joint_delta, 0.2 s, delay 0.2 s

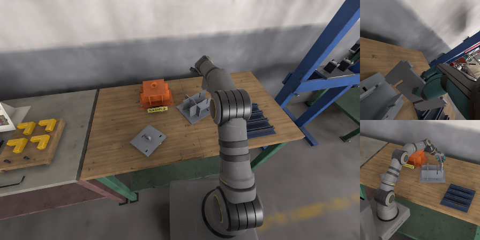R joints -5 42 -3 67 -40 52 74, 649 -58 177, 5 -6 -100, 63 -77 8, 1, tips 13 31 104, 19 45 105, 5 45 105. Torso joints 581. Base. Camera 15 155 696, 61 -3 -79, -5 -100 0

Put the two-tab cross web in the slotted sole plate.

R442605481367505607596499t501515494i498491497m499494497 B500500500
